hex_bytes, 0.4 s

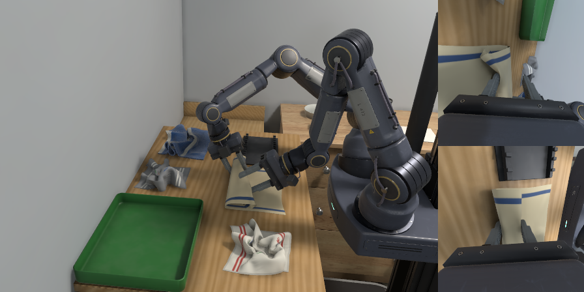R 79 676 1152, 45 89 -6, 88 -46 -12, 40. L 102 646 1026, -83 54 11, -54 -84 8, 50. Base. Camera 706, 1 46 89, 100 -2 0

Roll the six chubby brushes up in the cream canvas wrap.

8037FC7F4A998017FEAAB8128837FFA9D80D80C8B4800800800
